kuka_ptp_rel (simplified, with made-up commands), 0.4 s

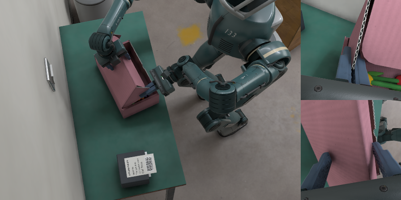R joints 106 11 -97 53 -63 109 -46, 521 -85 186, -28 -1 -96, -96 0 28, 69. L joints 120 17 -127 127 -149 81 128, 496 61 140, 92 -2 -38, -2 -100 0, 2. Torso joints 247. Base. Camera 752 683 1648, -17 -36 -92, -89 45 -2

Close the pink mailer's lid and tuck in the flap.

R: PTP_REL {A1 -0.03, A2 -0.05, A3 -0.01, A4 -0.08, A5 0.00, A6 -0.05, A7 0.10}
R: GRIP(68.0)
L: PTP_REL {A1 0.04, A2 0.08, A3 -0.13, A4 0.10, A5 -0.27, A6 -0.07, A7 -0.07}
L: GRIP(18.3)
